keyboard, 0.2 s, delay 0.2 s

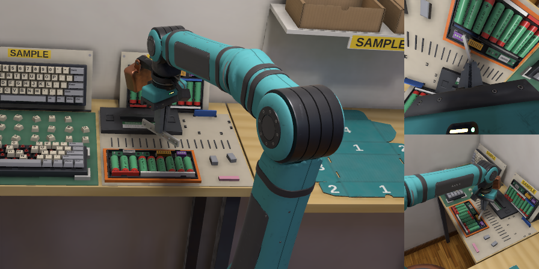R 0 851 1446, 1 100 1, -68 1 -73, 4. Camera 917, 6 51 86, 99 -12 0

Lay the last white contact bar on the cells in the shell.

> a16 f5 s20 q16 x4
